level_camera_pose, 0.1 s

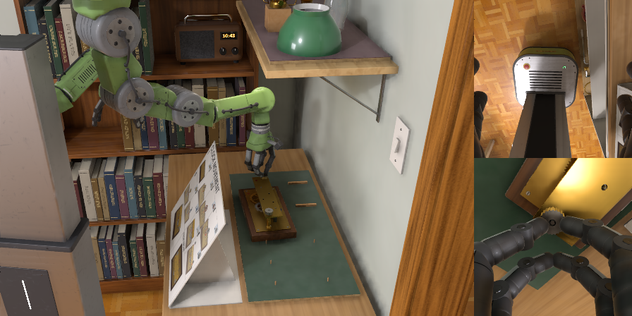R 75 869 1441, 1 100 0, -67 1 -74, 9, tips 18 -11 145, 18 14 145, -18 5 143, -18 -6 143. L -401 724 1519, 0 100 0, 99 0 -11, 126, tips 18 74 147, 18 -74 147, -18 -74 147, -18 74 147. Base. Camera 983, 0 50 87, 100 0 0
R519717610501600500433501426009t500500500i500500500m500500500r500500500 L400681630500600500599500489126t500500500i500500500m500500500r500500500 B500500500

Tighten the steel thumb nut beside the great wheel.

R520719611500600500406500465000t500515493i500475489m500485492r500515492
